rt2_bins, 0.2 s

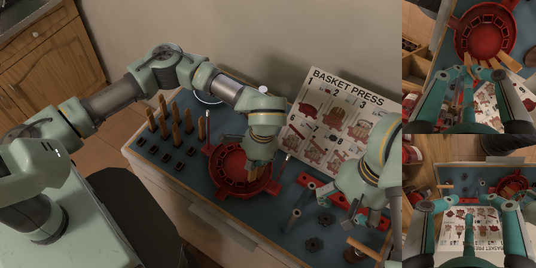R 488 -286 363, 0 0 -100, 23 97 0, 44, tips 0 -30 146, 26 15 146, -26 15 147. L 486 -59 198, 0 0 -100, 23 97 0, 5, tips 0 13 148, 7 -5 147, -7 -5 147. Base. Camera 141 -289 990, 31 42 -85, 78 -63 -3

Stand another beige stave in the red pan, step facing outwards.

0 128 128 128 128 128 128 176 128 128 128 128 128 128 128 128 128 127 126 125 131 126 128 255 128 128 128 128 128 128 128 128 128 128 128 128
